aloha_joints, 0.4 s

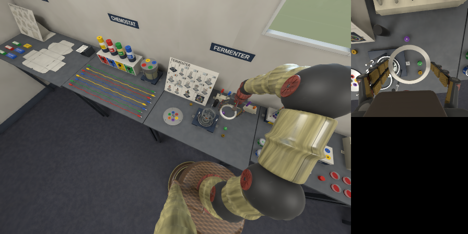R joints -3 16 29 97 0 38 9, 570 28 948, 0 0 -100, -10 -100 0, 117. Torso joints 252. Base. Camera 35 217 1722, 40 17 -90, 40 -92 0
[-0.050, 0.272, 0.507, 1.698, -0.003, 0.656, 0.150, 0.88, 0.252, 0.000, 0.000, 0.000]

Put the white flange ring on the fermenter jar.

[-0.213, 0.191, 0.503, 1.760, -0.006, 0.681, 0.354, 0.86, 0.252, 0.000, 0.000, 0.000]
